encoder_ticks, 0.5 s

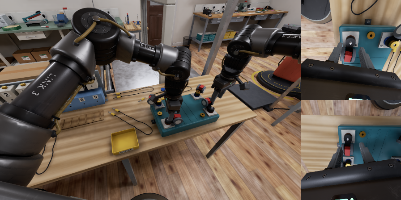R joints 112 21 -121 75 -73 26 101, 619 -253 185, 0 0 -100, -65 76 0, 47. L joints 110 -5 -113 87 -66 21 108, 506 -20 143, 1 0 -100, 96 26 0, 47. Torso joints 702. Base. Camera 129 13 601, 70 11 -70, 16 -99 0
3326,2288,666,2900,1218,2346,3201,47,3296,1986,758,3037,1301,2283,3278,47,702,0,0,2048

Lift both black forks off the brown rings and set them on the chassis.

3221,2296,671,2864,1268,2273,3371,47,3245,1976,730,3027,1325,2239,3273,47,703,0,0,2048
